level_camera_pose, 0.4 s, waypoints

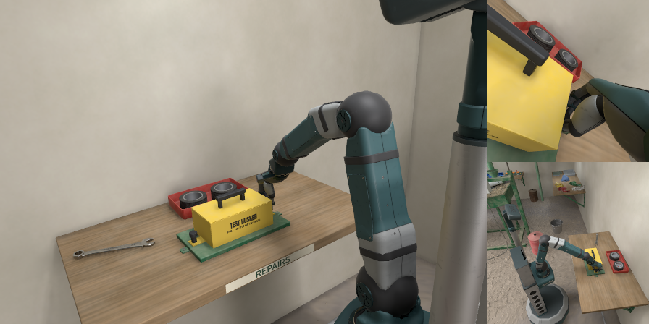R 43 534 1068, 0 100 0, -37 0 93, 17, tips 15 28 124, 24 59 126, 6 61 126. Base. Camera 1434, -2 34 94, 100 7 0
R511633517500600500463500593017t500500500i500500500m500500500 B500500500

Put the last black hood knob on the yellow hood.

R511631517500600500463500593040t500490500i500515500m500513500
